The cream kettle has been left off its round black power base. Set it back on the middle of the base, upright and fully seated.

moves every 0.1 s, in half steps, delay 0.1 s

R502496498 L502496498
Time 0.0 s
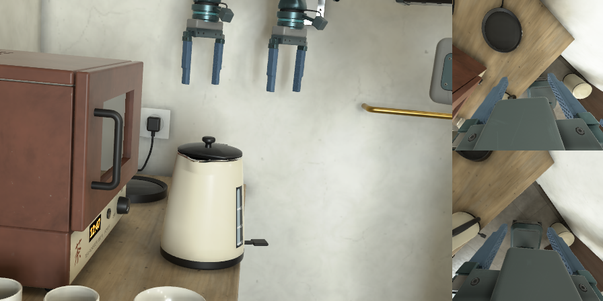C512 R538534582501600500575500567080e559471570 L488534586500600500575500566080e505471567

R504496500 L504496496500492500500
R508496504 L508496490502478502500
R512496510 L512496482502462504500
R516496512 L516496476502450504500
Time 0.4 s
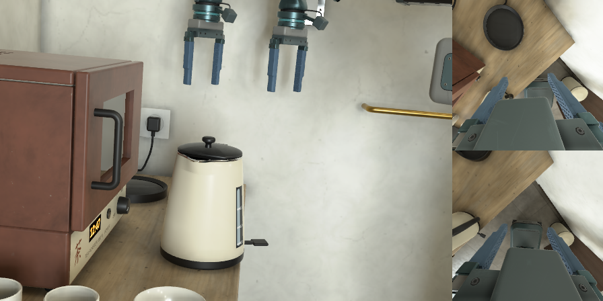C512 R539534583501600500575500567080e560471571 L490534584499600501564500577080e507471564

R518496514 L518496472504442504500
R518496514 L516496468504440504500
R518496514 L514496464502440506500
R520496514 L514496464500440506500
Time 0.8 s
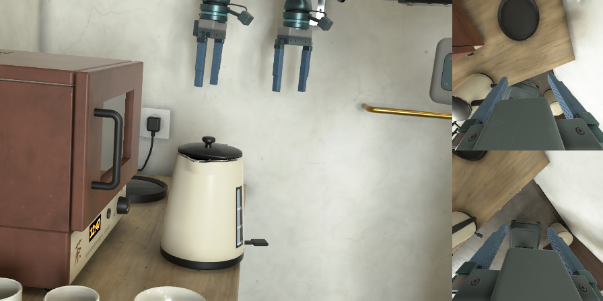C512 R542534586501600499575500567080e563471573 L492534578495600501526500597080e512471557

R520496514 L517496462500440504500
R518496514 L517496458500440504500
R518496514 L517496454500440506500
R518496514 L517496454498440506500
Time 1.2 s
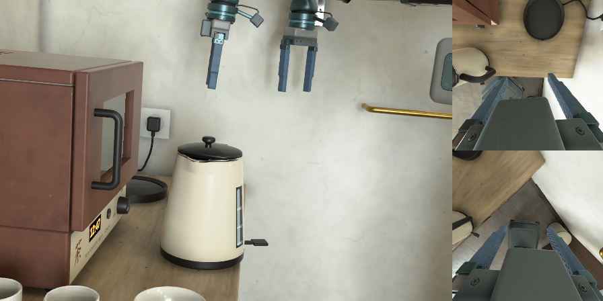C512 R546534590501600499575500567080e566471576 L495533569492600499482500598080e518471551

R518496514 L519496452498440506500
R518496514 L523496450498440504500
R518496514 L525496448498440504500
R518496514 L527494448496440504500
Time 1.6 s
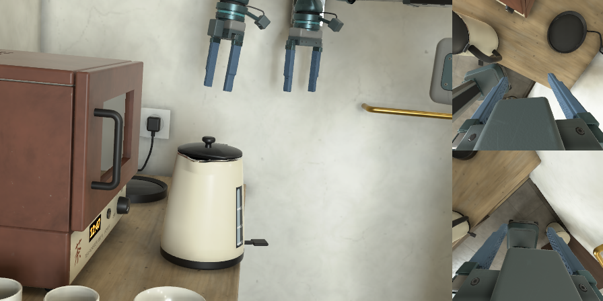C512 R549534593501600499575500567080e570471578 L500533559490599493442500582080e523471544

R518496514 L531496446496440504500
R518496514 L535496446496440504500
R516496512 L535494450496444502500
R516496510 L531496458496452502500
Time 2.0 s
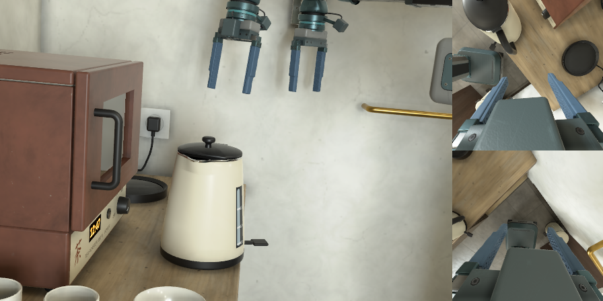C512 R553534596501600499575500567080e572471581 L506533548492599486413500550080e528471537

R512498508 L526496468496462502500
R508498506 L520496478498474502500
L512496488498486500500
R504496500 L506496494
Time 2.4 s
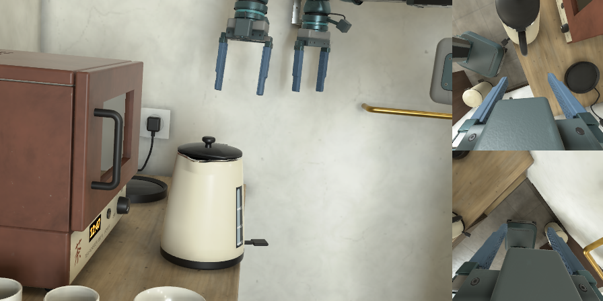C512 R554534597501600499575500567080e574471582 L510533543494598483405500531080e531471535

hold
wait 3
R502498498 L502498498
R502504498 L502504498
R502514498e498518500 L502514498e500518500
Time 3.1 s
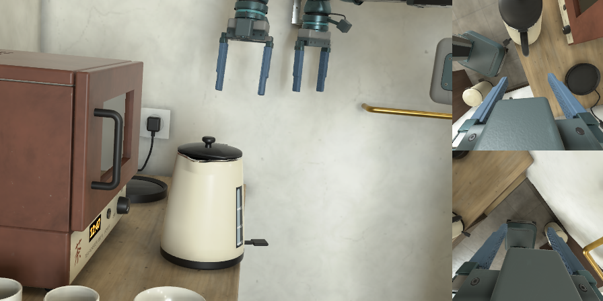C512 R555534597501600499575500567080e574471582 L510533543495598482405500531080e531471535

R500528498e498530500 L502528500e500530500
R500540498e498540500 L502540500e500540498
R502550500e500546500 L502550498e498546496
R502558500e500546500 L502558498e498546494
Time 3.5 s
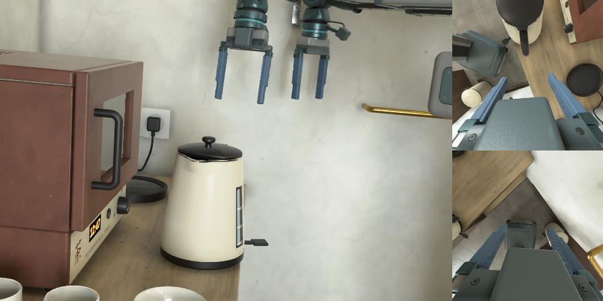C512 R555541597501600499575500567080e574479582 L510540543495598483405500531080e531479534

R502554498e500546500 L502554498e498546496
R502556498e500546500 L502554498e498546498
R502556498e500546500 L502556498e498546498
R502556500e500544500 L502554500e500544500
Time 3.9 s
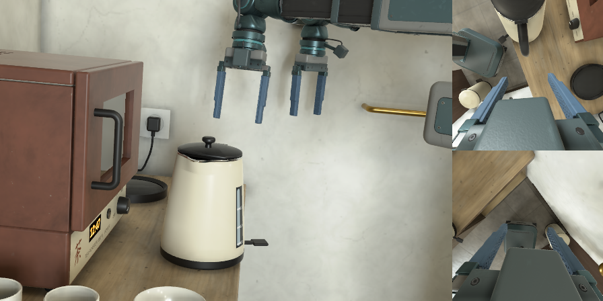C512 R555551597501600500575500567080e574489582 L510550542495598483405500531080e531489534

R502554500e500546500 L502554500e500546500
R502556500e500546500 L502554500e500546500
R502556498e500544500 L502556498e500544498
R502556498e500544500 L502554498e500544498
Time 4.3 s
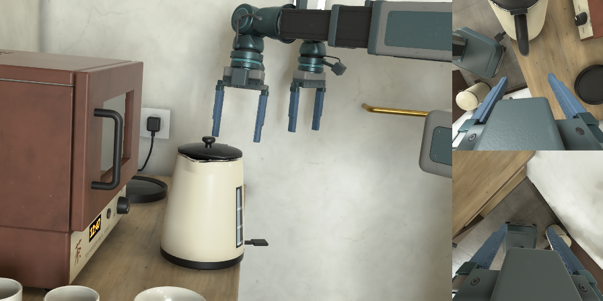C512 R555561597501600500575500567080e574499582 L510560543495598483405500531080e531499534

R502556498e500546500 L500556498e498546498
R502554498e500546500 L500554500e498546500
R500552498e500544500 L502552500e500544500
R500548500e498546500 L502546498e502546502
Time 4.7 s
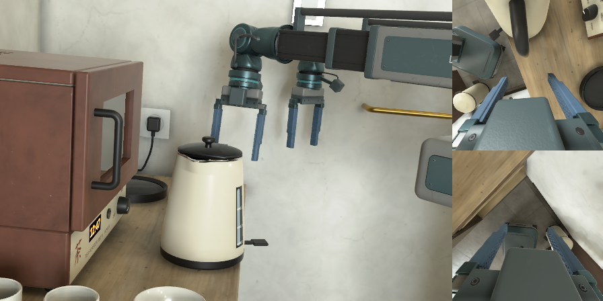C512 R555571597501600499575500567080e574509582 L510570543495598483405500531080e530509534

R502536500e500540500 L502536498e502540502
R502520498e500524500 L502520500e500524502
R502504498
L502496498
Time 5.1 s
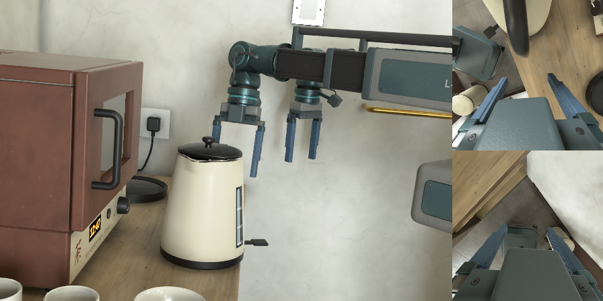C512 R555578597501600499575500567080e574515582 L510577543495598482405500531080e531515535

hold
hold
L494498472500498500494
L485498442500498500483
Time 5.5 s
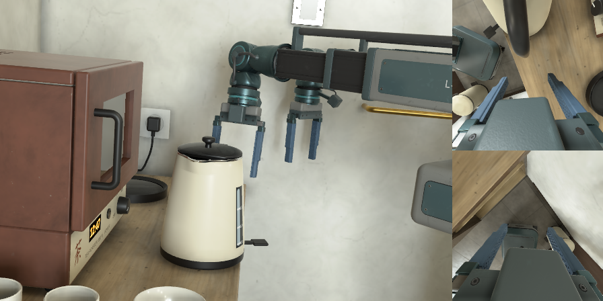C512 R555578597501600499575500567080e574515582 L510577541495598482405500530080e530515533

L479498416
L475498410502500500474
L477496418
L483496436500500502496
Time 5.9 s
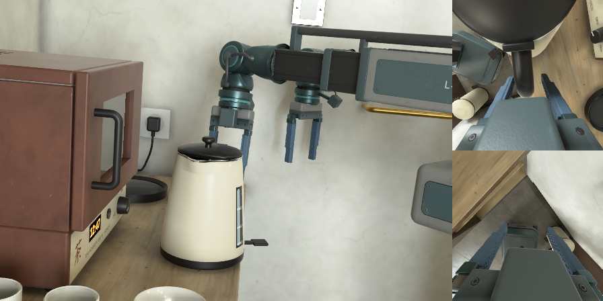C512 R555578597501600499575500567080e574515582 L505577523495599483405500530054e527515517

L489496454
L494496470
L498496484
L500496494
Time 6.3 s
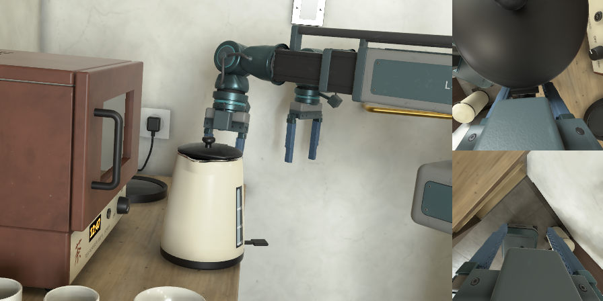C512 R555578597501600499575500567080e574515582 L503577517494598483405500530050e526515511

hold
L502496498500500500460
L502496498500500500460
L502496498500500500460
hold
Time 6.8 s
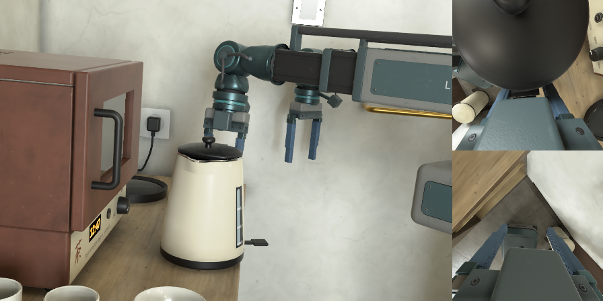C512 R555578597501600499575500567080e574515582 L503577517495598483404500530035e526515511

L500496498500500500465
hold
hold
hold
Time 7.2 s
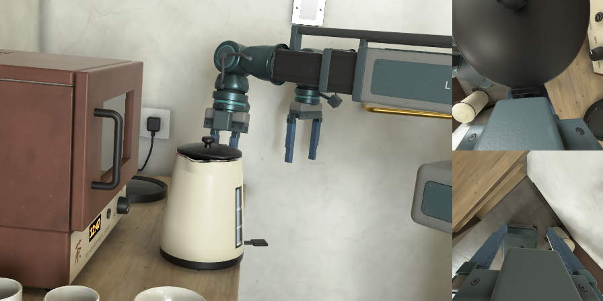C512 R555578597501600499575500567080e574515582 L503577517495598483404500529024e526515512

hold
hold
R502492498 L500492496
R502478498e500482500 L500478496e498482500
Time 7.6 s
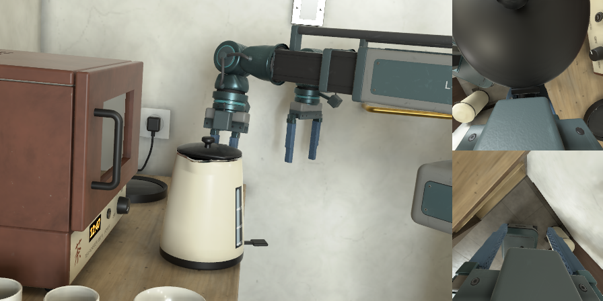C512 R555577597501600499575500567080e574514582 L503577517495599484404500529024e526514511

R502462498e500466500 L500460498e500466502
R502450500e500456500 L504448498e502456508
R504450500e500454500 L504442500494500502500e502454512
R502462500e500466500 L502454500e502466510
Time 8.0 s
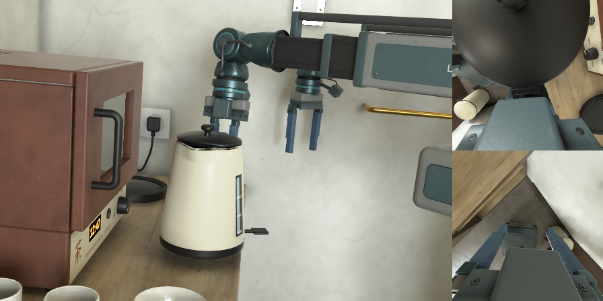C512 R554569597501600500575500567080e574506582 L503568516495599484404500530024e526506511

Re500486500 Le500486506
L502490498
L502494498496500502500
R504498498
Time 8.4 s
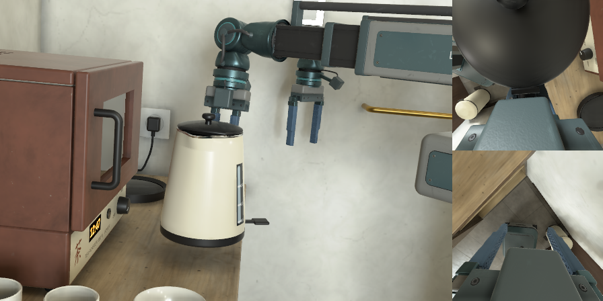C512 R554567597501600500575500567080e574504582 L502566517495598484404500530024e526504511

hold
L504492502
R502498500 L508492516496504500500
L514492534496510500500
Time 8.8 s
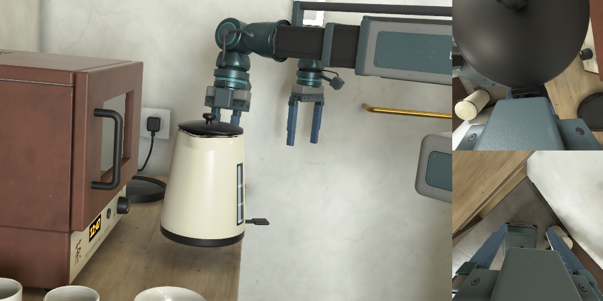C512 R554567597501600500575500567080e574504582 L503566518495598483405500530024e526504513

L521492560498516502500
L525492580498522502500
L523492600498528500500
L520492614496532500500
